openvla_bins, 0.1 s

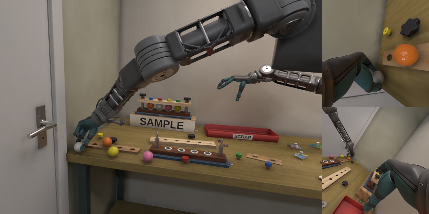R 365 -74 1188, -55 82 18, -84 -54 -10, 96, tips 15 -12 123, 21 106 124, 4 106 125, -13 107 122. L -335 158 917, -43 89 -13, 64 20 -75, 22, tips 15 -21 124, 15 -71 125, 6 -44 69, -10 -40 61. Base. Camera 1263, 6 -97 -22

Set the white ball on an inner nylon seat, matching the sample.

128 128 128 128 128 128 255 128 128 128 128 128 128 128 128 128 128 128 128 128 126 127 128 129 128 19 128 128 128 128 128 128 128 128 127 128 128 128 128 128 128
